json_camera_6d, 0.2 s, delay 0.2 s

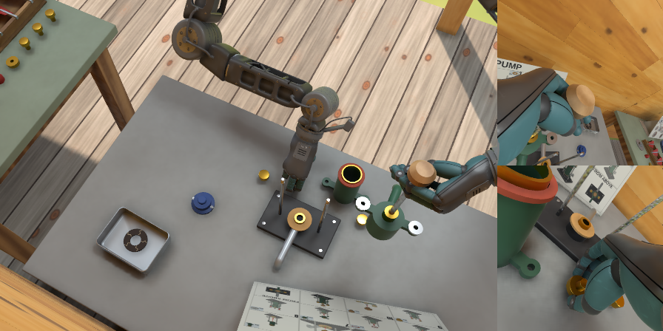R 125 32 1265, -7 41 91, -38 83 -41, 28, tips 15 26 124, 24 69 125, 6 69 125, -10 40 60. L 245 10 812, -80 -29 52, 45 -87 20, 0, tips 15 -54 119, 23 -47 123, 5 -36 117, -10 -44 56. Base. Camera 1174, -3 -44 -90
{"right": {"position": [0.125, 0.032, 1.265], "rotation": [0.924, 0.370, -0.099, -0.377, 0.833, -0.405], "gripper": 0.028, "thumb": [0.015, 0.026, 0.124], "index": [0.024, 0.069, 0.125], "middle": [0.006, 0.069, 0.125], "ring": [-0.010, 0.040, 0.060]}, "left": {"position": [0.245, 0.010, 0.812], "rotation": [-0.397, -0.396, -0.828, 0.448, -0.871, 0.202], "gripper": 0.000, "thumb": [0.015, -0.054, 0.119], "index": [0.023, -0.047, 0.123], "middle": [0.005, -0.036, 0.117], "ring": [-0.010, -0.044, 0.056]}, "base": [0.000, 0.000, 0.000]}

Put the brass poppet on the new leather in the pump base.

{"right": {"position": [0.125, 0.025, 1.247], "rotation": [0.924, 0.370, -0.099, -0.377, 0.833, -0.406], "gripper": 0.013, "thumb": [0.016, 0.036, 0.122], "index": [0.023, 0.063, 0.124], "middle": [0.006, 0.065, 0.124], "ring": [-0.010, 0.041, 0.058]}, "left": {"position": [0.245, 0.010, 0.810], "rotation": [-0.401, -0.400, -0.824, 0.447, -0.871, 0.205], "gripper": 0.000, "thumb": [0.030, -0.084, 0.095], "index": [0.017, -0.024, 0.108], "middle": [0.004, -0.029, 0.112], "ring": [-0.010, -0.043, 0.055]}, "base": [0.000, 0.000, 0.000]}
